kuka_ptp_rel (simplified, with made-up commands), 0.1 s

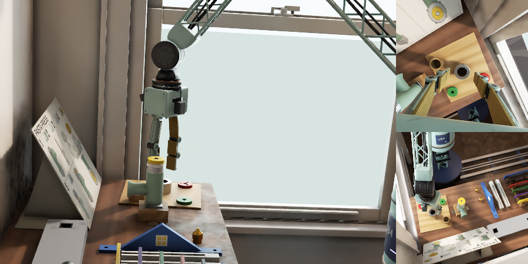R joints 19 43 100 0 37 -161, 779 -254 95, 0 0 -100, -62 -79 0, 80. Torso joints 167. Camera 887 1665 674, -10 -97 -24, -99 9 7

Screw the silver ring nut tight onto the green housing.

PTP_REL {A1 0.01, A2 0.42, A3 0.18, A4 0.00, A5 -0.61, A6 -0.01}
